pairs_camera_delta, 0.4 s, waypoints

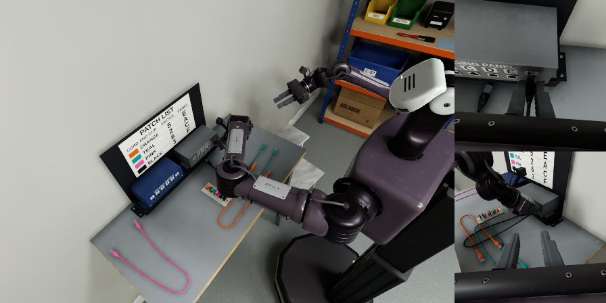R 226 -215 1119, -86 49 16, -29 -72 63, 30. L -46 -43 1210, -49 18 85, 61 -63 48, 13. Base. Camera 965, -6 -64 -76

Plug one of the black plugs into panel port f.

R: position x=+0 y=+0 z=+1 rotation rx=+0.0 ry=+0.1 rz=-0.1 | L: position x=-16 y=-10 z=+5 rotation rx=+0.8 ry=-0.9 rz=+0.6 grip=-13 | base forward=+0 left=+0 turn_left=+0.0
